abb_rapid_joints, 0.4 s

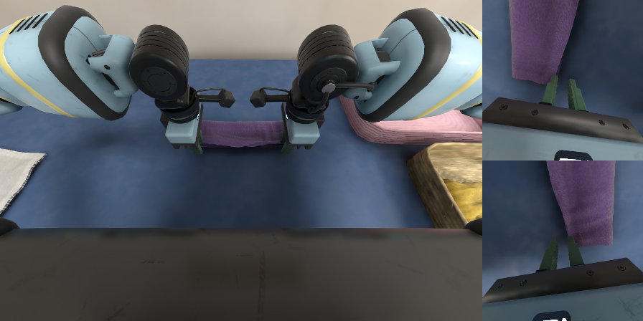R joints 125 35 -88 119 -91 91 -6, 446 -112 36, 5 1 -100, 100 0 5, 20. L joints 127 34 -90 118 90 -90 -6, 447 109 35, 4 0 -100, -100 0 -4, 21. Torso joints 292. Base. Head 0 61. Camera 214 0 374, 48 0 -88, 0 -100 0
T_ROB_R: MoveAbsJ [125.0,34.6,-87.6,118.5,-91.0,91.4,-6.0], vmax, fine, tool0;
T_ROB_R: g_MoveTo 19.8;
T_ROB_L: MoveAbsJ [126.5,33.7,-89.5,117.7,90.0,-90.4,-6.0], vmax, fine, tool0;
T_ROB_L: g_MoveTo 20.5;
Set_torso [291.7];
Set_base [0.0,0.0,0.0];
Set_head [0.1,61.0];

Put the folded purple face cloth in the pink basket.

T_ROB_R: MoveAbsJ [125.9,34.9,-87.7,119.8,-87.5,91.7,-5.0], vmax, fine, tool0;
T_ROB_L: MoveAbsJ [127.6,34.1,-89.6,119.2,93.4,-90.7,-4.9], vmax, fine, tool0;
Set_base [0.0,-0.1,0.0];
